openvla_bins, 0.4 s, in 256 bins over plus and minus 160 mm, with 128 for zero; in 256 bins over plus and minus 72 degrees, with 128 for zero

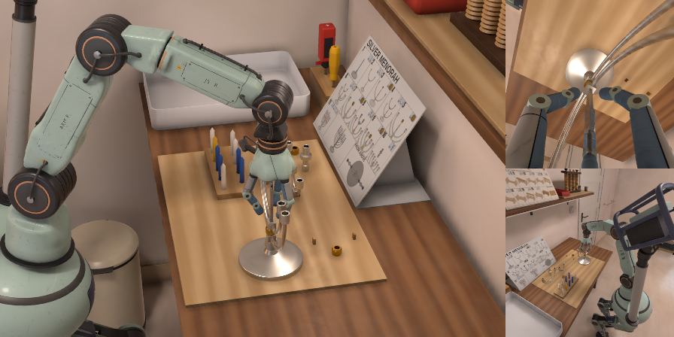R 40 82 1799, 0 84 54, 98 -11 16, 34, tips 0 -25 147, 22 13 146, -22 13 147. Base. Camera 1201, 0 -84 -54

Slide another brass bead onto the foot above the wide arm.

137 68 91 127 126 126 68 128 128 128 128 128 128 128 128 128 128 128 128
